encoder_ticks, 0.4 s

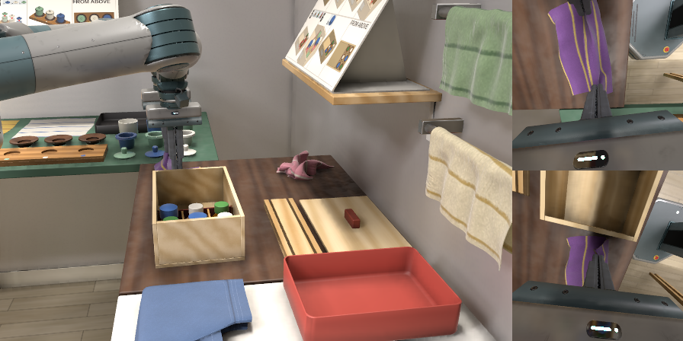R joints 101 0 -107 95 -81 72 -1, 514 119 74, 0 0 -100, -100 -7 0, 2. L joints 90 56 -93 124 87 -87 -18, 501 281 81, 0 0 -100, -100 -8 0, 2. Torso joints 630. Base. Camera 476 -1122 532, 18 92 -35, 98 -19 0
3192,2043,828,3134,1126,2870,2035,2,3068,2685,985,3453,3041,1057,1842,2,630,0,0,2048

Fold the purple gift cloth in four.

3171,2037,816,3089,1111,2864,1988,0,3057,2666,963,3400,3020,1084,1825,4,629,0,0,2048
